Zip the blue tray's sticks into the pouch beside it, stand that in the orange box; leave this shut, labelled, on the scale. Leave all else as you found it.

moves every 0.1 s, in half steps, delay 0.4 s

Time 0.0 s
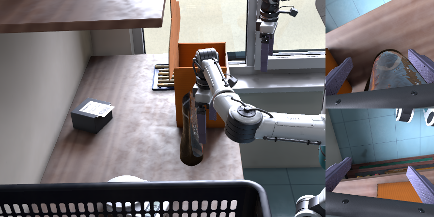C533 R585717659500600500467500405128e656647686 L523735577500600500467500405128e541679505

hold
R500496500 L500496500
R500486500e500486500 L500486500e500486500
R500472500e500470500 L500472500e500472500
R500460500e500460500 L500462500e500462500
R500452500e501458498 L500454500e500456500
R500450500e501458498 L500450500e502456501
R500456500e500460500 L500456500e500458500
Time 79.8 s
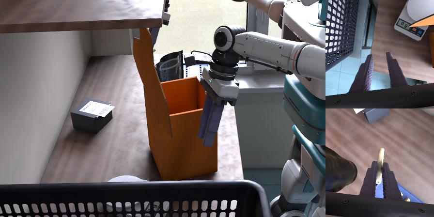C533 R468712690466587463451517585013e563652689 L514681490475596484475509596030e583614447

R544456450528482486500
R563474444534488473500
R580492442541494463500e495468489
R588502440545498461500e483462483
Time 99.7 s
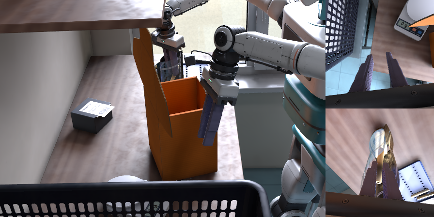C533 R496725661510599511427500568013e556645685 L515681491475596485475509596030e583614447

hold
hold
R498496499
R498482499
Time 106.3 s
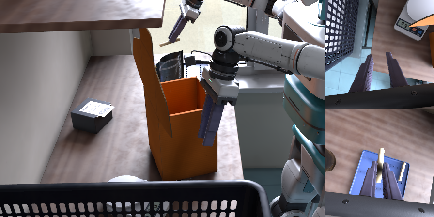C533 R494708708450586503488490599013e600675695 L515681491475596484475509596030e583614447

R504470406512466459500
R509490393502464452500
R514506389499464447500
R516510393496468450500e414432448
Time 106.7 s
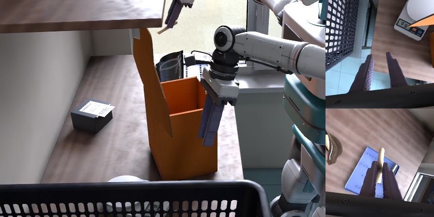C533 R493687694463592515464471589013e586660697 L515681491475596484475509596030e583614447

R512508419497476463500e437452454
R506504450498486476500
R505504476498494489500
R500502493
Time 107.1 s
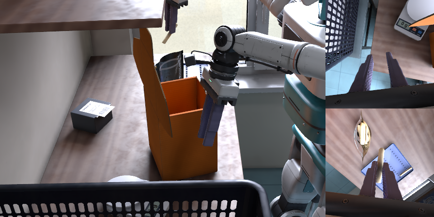C533 R495686671496599512434488574013e567642690 L515681491475596484475509596030e583614447

hold
hold
hold
hold
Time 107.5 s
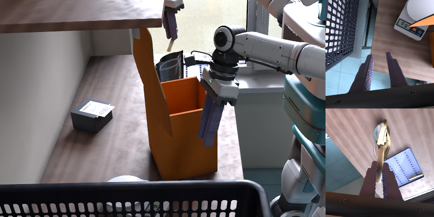C533 R496687661510599511426500568013e557635683 L514681490475596484475509596030e583614447

R500508500
R498522499
R497542498500498500500
R495558496
R495568494
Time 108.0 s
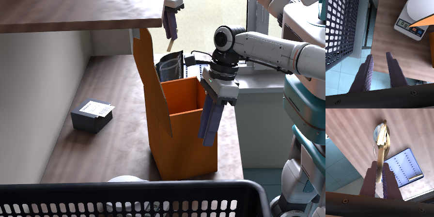C533 R496687661510599511426500568013e557635683 L515681490475596485475509596030e583614447

R495572494500498500500
R497572498
R500572500
R502568501e502512504
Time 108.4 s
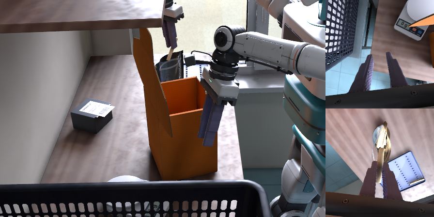C533 R495697660510599511426500567013e557638683 L515681491475596485475509596030e583614447

R503566502
R504560505
R505554506
R504538505
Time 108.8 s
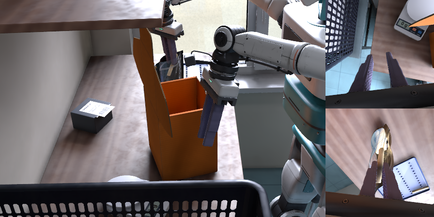C533 R495713660510599512425500566013e556642684 L515681491475596485475509596030e583614447

R503522502500500500504
R502510501
hold
hold
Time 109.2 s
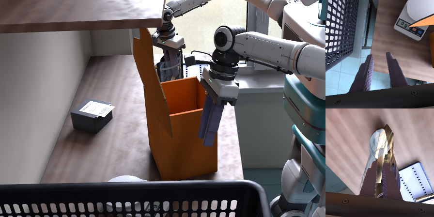C533 R496726661510599511425500566013e556645685 L515681491475596485475509596030e583614447

hold
hold
R498496499
R498484499
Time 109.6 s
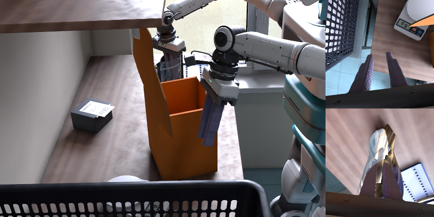C533 R496728661510599511425500566017e556646685 L515681491475596485475509596030e583614447

R497468498
R493440493
R491412489
R489396487e495464489
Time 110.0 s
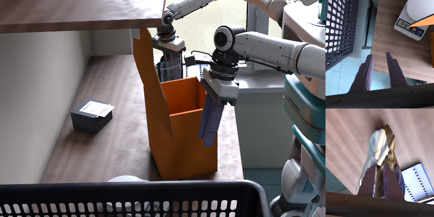C533 R496728661510599511425500566017e556646685 L515681491475596485475509596030e583614447

R489392492497498500506e498460489
R489404515487498511500
R488420541475498521500
R486436567463498530500
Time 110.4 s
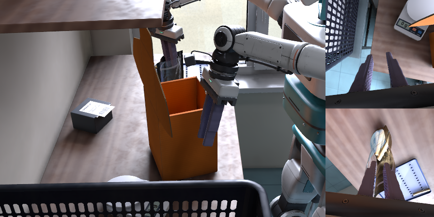C533 R494709659510599511425500566017e555641683 L515681491475596485475509596030e583614447

R490448579457498538500
R498460575461502546500
R506472564471508550500
R515492551482516549500
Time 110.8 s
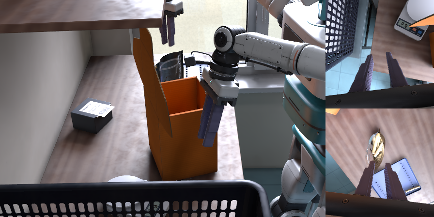C533 R492692664498600497424500565023e561640687 L515681490475596485475509596030e583614447

R520514547487522545500
R512542555490528535500e589596493
R499566569489530522500e565576485
R489582576488530513500e548552485
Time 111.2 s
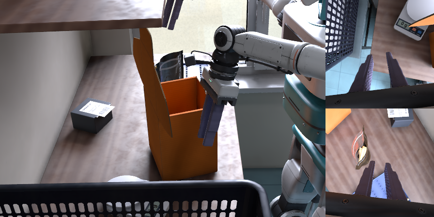C533 R492684680462588473428490569023e582655696 L515681491475596485475509596030e583614447

R486590581487530511500e538542485
R489592583489532509500e528538486
R489590583489532509500e519536484
R488590585487532511500e509534484
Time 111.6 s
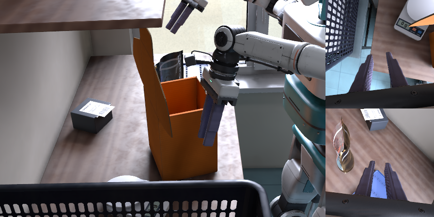C533 R494694693437574477448482583023e601675696 L515681490475596485475509596030e584614447

R488592585487532511500e501534486
R488592585490532510500e491534486
R489590583490532510500e478536486
R488586581489530509500e467536484
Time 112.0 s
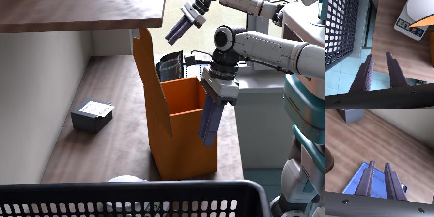C533 R491717714426566488473488596023e607685691 L515681491475596485475509596030e583613447

R490580575490528507500
R492558556493522507500
R497534535495514504500
R500516517
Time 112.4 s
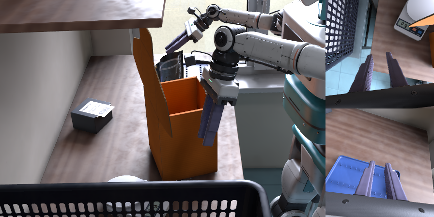C533 R489735730421561498494495600023e605691689 L515681491475596485475509596030e583614447

hold
R499498502500502500500
hold
hold
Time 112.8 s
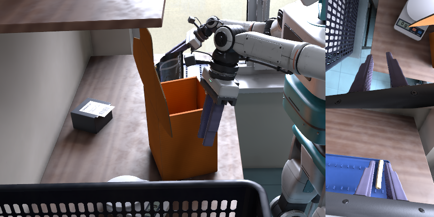C533 R487747741418558506508500600023e597697686 L515681491475596485475509596030e584614447

R499518502500502500500
R499534502500504500500
R500540500
R502538501
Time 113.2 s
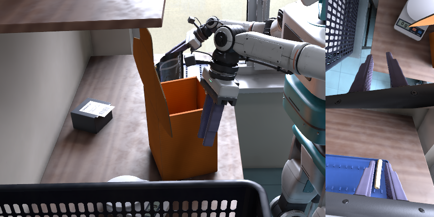C533 R487747741418557507509500600023e597697686 L515681490475596485475509596030e583614447

R502530501
R500518500500500500489
R500508500
hold
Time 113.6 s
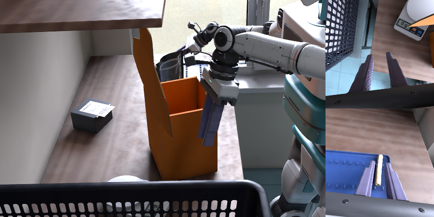C533 R487754741419557508510501599023e595699685 L515681491475596485475509596030e583614447

hold
R500494500
R500472500
R498442499503496500500
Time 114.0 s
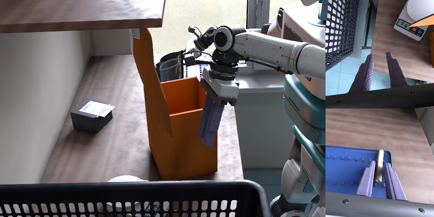C533 R487757741418557508510501599013e593701683 L515681491475596485475509596030e583614447

R499412492506482499500e516466522
R499392484510468497500e503454527
R499382477512456497500e491436533
R501378471514450495500e483410540
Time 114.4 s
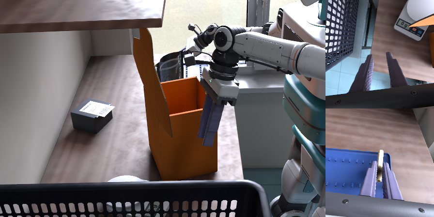C533 R487753741418557508510500599013e594700684 L514681491475596485475509596030e583614447

R504384464514452491500e482396539
R507394453512456487500e474406528
R509406440508462479500
R513416431507468473500
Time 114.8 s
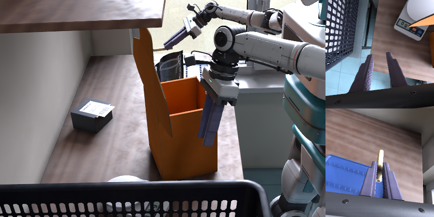C533 R487729738420559491483492598013e596689690 L515681491475596485475509596030e583614447

R519428420505474466500
R525438412502482460500
R529448400502488452500
R530456391503492448500
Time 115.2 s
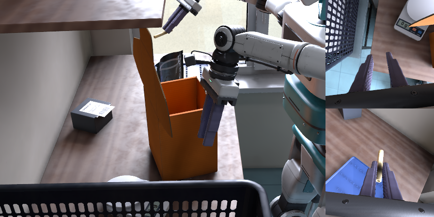C533 R489706726434570473452489587013e591669697 L515681491475596485475509596030e583614447

R531462386506496448500
R529464385509496450500
R521470389516492457500e443436476
R508480394525486466500
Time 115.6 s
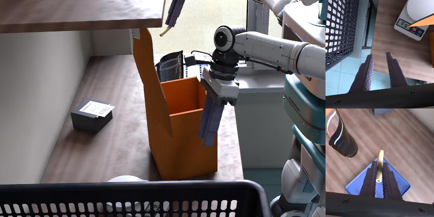C533 R494692705464588468440504580013e584658697 L515681491475596484475509596030e583614447

R494488399535478476500
R484500407541474485500
R481504427536476494500
R482504450527480497500
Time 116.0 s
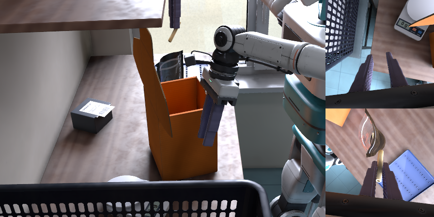C533 R499685680499597478439517578013e573646693 L515681491475596484475509596030e583614447

R490502476514488501500
R496502492
hold
hold
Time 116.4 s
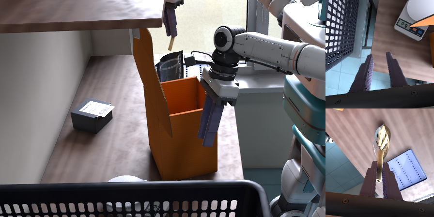C533 R496685661510599507427503568013e559634684 L514681490475596484475509596030e583614447

R500508500
R500522500
R497544500
R498560499500502500500e501512506
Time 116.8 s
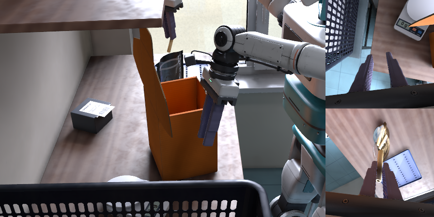C533 R495685659510599511425500566013e556632681 L515681491475596485475509596030e584614447

R498570499
R498574499
R500576500
R502574501
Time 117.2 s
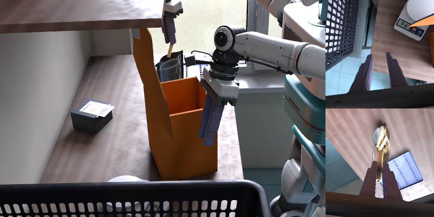C533 R495692659510599511425500566013e556634682 L515681491475596485475509596030e584614447

R503570502e501530508
R504566505e500530507
R504562505
R504556505
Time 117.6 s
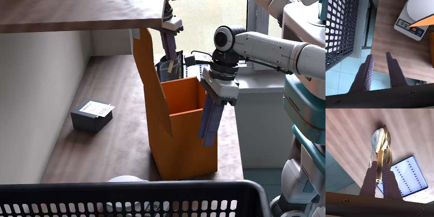C533 R494709659510599511425500567013e556638683 L515681491475596485475509596030e583614447

R504540505500502500500
R503524502500502500504
R502510501
hold
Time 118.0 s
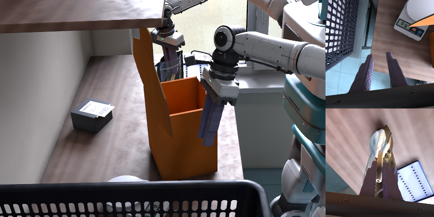C533 R495724660510599511425500567013e556644684 L515681491475596485475509596030e583614447

hold
R498498499
R497484498
R496464495
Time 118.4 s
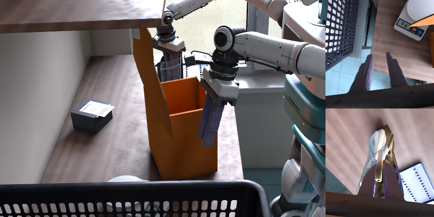C533 R496728661510599511426500567017e556646685 L515681490475596485475509596030e583614447

R496434492
R491408489
R488392489
R488388486500500500540
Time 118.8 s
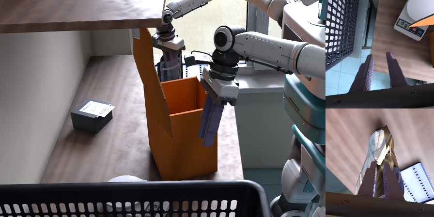C533 R495726660510599511426500567017e556645684 L514681491475596485475509596030e583614447

R486402475505506511540
R483424465505510524540
R480460466489504532540
R478492472469494532533
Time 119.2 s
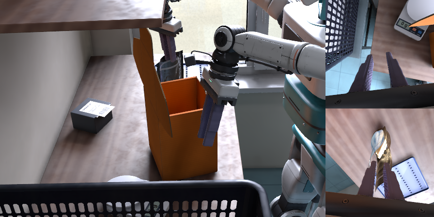C533 R493702658509599511426500567017e555639682 L515681490475596485475509596030e583614447

R477512481453488530500
R476518482446484530500
R479516482443482530500
R480516483445484532500
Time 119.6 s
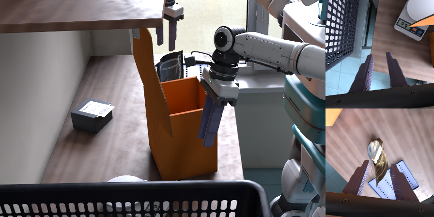C533 R489691651491599506429489570057e557637684 L515681490475596485475509596030e583614447

R483526490459498529500
R488536493475512521500
R495524494487512511500
hold
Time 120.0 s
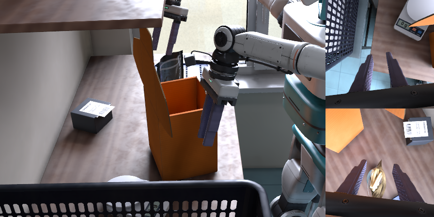C533 R484694647470589465422499563060e572649693 L515681491475596485475509596030e583614447

hold
R500500500500500500500
R500502500
R500508500
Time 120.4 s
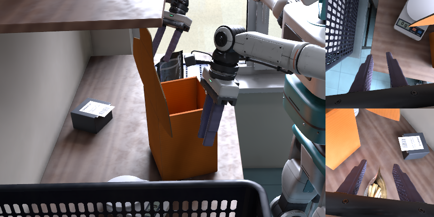C533 R482700646457577452426500567060e583657697 L515681491475596485475509596030e583614447

R500518500
R500532500
R500546500500502500500
R500552500
R500550500
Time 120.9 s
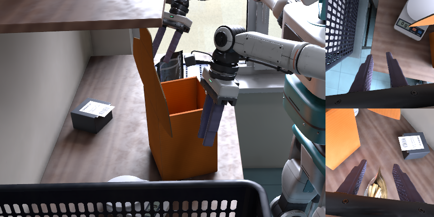C533 R482701646457577452426500567060e584657697 L515681490475596485475509596030e583614447

R500538500
R500524500
R498510499
hold
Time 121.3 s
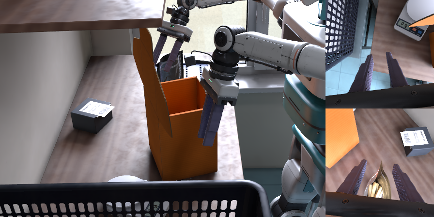C533 R482711645457577453426500568060e584657697 L515681491475596485475509596030e583614447

hold
R502500501500500500460
R500500500500500500460
R500498500500500500460
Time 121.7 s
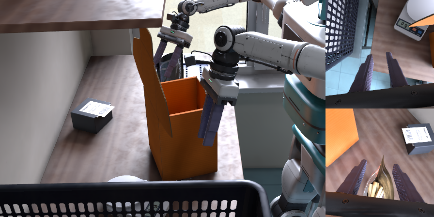C533 R482716645456577453426500568060e584657697 L515681491475596485475509596030e583614447

R500500500500500500460
R500500500500500500490
R500500500500500500490
R500500500500500500494
hold
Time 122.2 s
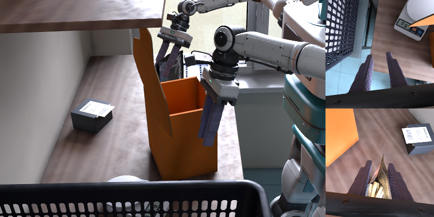C533 R482716645456577453426500568026e584657697 L515681491475596485475509596030e583614447

hold
R500500500500500500495
hold
hold
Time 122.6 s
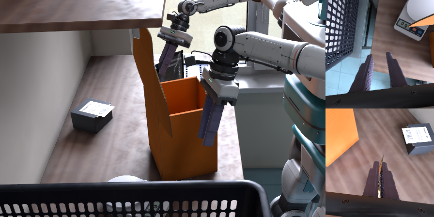C533 R482716645456577453426500568002e584657697 L515681490475596485475509596030e583614447

R500500500500500500540
R500500500500500500540
R500500500500500500540
R500500500500500500540
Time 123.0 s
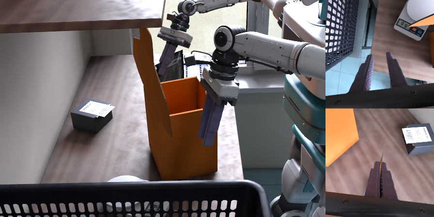C533 R482716645456577453426500568002e584657697 L515681491475596485475509596030e583614447

R500500500500500500533
hold
hold
hold
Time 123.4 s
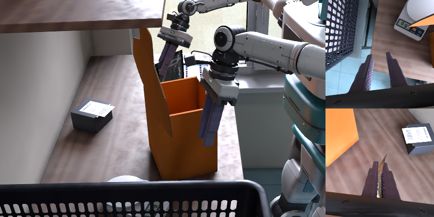C533 R482716645456577453426500568019e584657697 L515681491475596485475509596030e583614447

hold
hold
R502500504
R516500519e523514502
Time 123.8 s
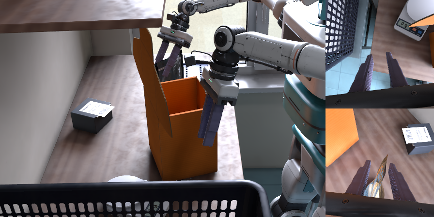C533 R482716645456577453426500568051e584657697 L515681491475596485475509596030e583614447

R529500531e539524504
R522500524
hold
hold
